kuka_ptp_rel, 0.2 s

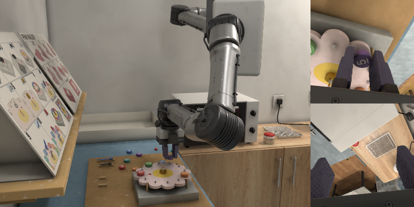R joints 108 31 72 121 72 89 26, 48 -622 488, 0 0 -100, 0 -100 0, 94. L joints -8 52 -39 136 30 -91 -4, 220 253 107, 0 0 -100, -87 -49 0, 25. Torso joints 493. Base. Camera -22 1325 542, 26 -94 -21, -96 -27 -1

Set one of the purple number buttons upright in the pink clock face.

R: PTP_REL {A1 0.02, A2 0.05, A3 -0.04, A4 -0.05, A5 -0.01, A6 0.00, A7 -0.01}
L: PTP_REL {A1 -1.00, A2 6.52, A3 -4.22, A4 1.97, A5 -1.10, A6 5.92, A7 -13.46}
L: GRIP(16.2)
